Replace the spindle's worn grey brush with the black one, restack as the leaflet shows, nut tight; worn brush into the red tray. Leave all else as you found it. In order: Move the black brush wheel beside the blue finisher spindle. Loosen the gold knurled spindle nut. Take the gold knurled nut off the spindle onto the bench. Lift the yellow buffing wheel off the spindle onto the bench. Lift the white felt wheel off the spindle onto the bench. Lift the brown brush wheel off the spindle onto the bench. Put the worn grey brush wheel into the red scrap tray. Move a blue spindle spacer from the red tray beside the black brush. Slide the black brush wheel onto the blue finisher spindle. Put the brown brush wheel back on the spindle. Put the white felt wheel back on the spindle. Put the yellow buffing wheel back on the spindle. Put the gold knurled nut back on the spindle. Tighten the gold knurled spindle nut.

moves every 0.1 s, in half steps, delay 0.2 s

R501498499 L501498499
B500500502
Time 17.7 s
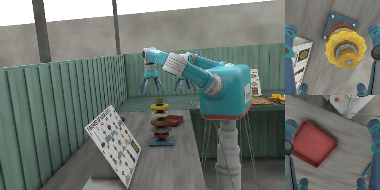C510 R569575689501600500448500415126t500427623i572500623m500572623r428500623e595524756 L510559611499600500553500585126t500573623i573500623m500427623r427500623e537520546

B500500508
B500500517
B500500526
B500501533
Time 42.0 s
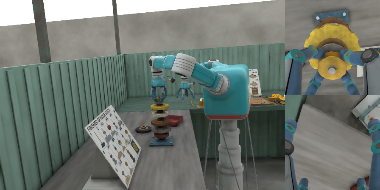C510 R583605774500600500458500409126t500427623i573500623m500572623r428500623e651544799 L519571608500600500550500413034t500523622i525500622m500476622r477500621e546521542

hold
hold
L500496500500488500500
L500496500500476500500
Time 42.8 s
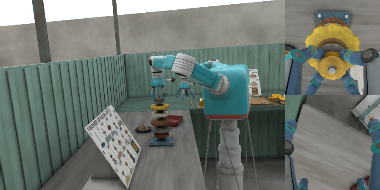C510 R583605774500600500458500409126t500427623i573500623m500572623r428500623e651544799 L519571608500600500573500431034t500524622i525500622m500476622r477500621e546521542

L499496501500386500500
L499496501499386501500
L499496501499386501500
L499496501500386500500
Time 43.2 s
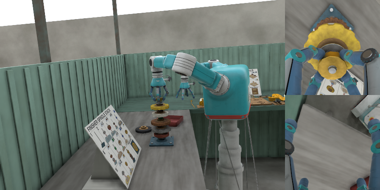C510 R583605774500600500458500409126t500427623i573500623m500572623r428500623e651544799 L519571608500600500600500505033t500524622i524500621m500477621r477500621e546521542

L499496501500386500500e501492504
L499496501500386500500
L499496501499386501500
L497496500499386501500
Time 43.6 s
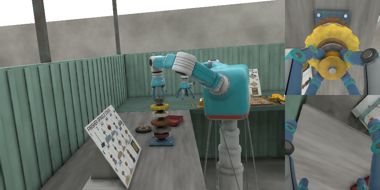C510 R583605774500600500458500409126t500427623i573500623m500572623r428500623e651544799 L519571608500600500562500578033t500523622i524500621m500477621r477500621e547520542

L497496500499386501500
L497496500500386500500e501494501
L497496500500386500500
L497496500499386501500i466501478r533501479
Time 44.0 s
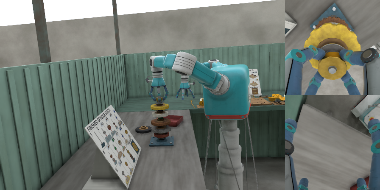C510 R583605774500600500458500409126t500427623i573500623m500572623r428500623e651544799 L519571608500600500483500598033t500523622i524500621m500477622r477500621e547519542

L497496500499386501500
L497496500500386500500
L497496500500386500500e503492503
L497496500499384501500
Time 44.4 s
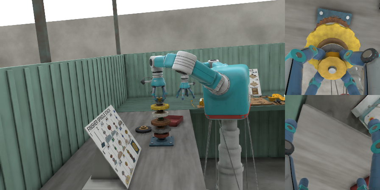C510 R583605774500600500458500409126t500427623i573500623m500572623r428500623e651544799 L519571608500600500415500552033t500523621i524500621m500476622r477500621e547519542

L497496500497386500500
L499496499500386500500
L499496499500386500500
L499496499499386501500e503492503
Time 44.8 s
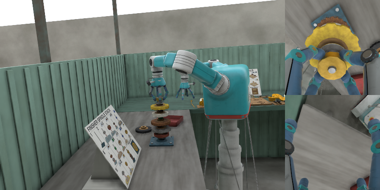C510 R583605774500600500458500409126t500427623i573500623m500572623r428500623e651544799 L519571608500600500405500470033t500523621i524500621m500476622r477500621e547518542

L499496499499386501500t500476486i466501478m501534478r532501479
L499496499500386500500
L499496499500386500500i466501478m501534478r532501480
L499496499500394500500
